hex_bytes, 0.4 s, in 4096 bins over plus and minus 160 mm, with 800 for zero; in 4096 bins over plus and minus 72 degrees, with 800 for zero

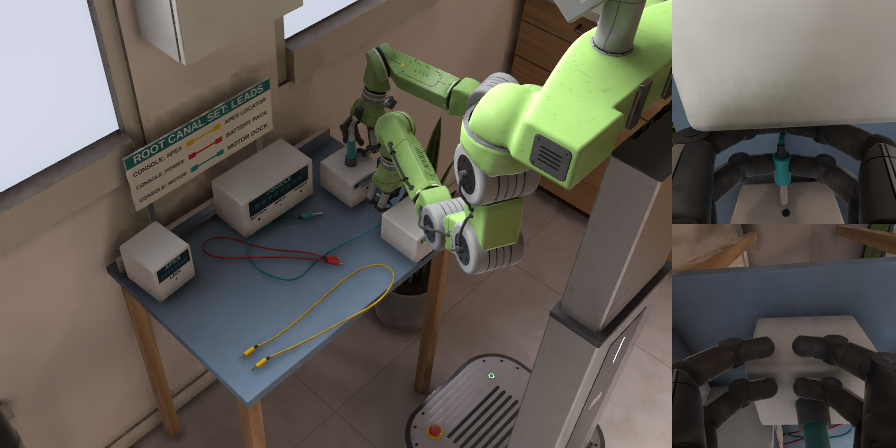R 67 1368 1558, -20 96 -18, 68 0 -73, 12, tips 18 -14 131, 18 14 131, -18 15 129, -18 -13 130. L 139 1414 1396, 0 100 0, -78 0 -63, 0, tips 18 7 130, 18 -6 131, -18 -13 129, -18 11 128. Base. Camera 1445, 0 73 69, 100 0 0

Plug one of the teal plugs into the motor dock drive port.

800800800800800800E708008008008008008008008008008007F480A7F1810802800800800FFF800800800800800800800800800800800800800800800
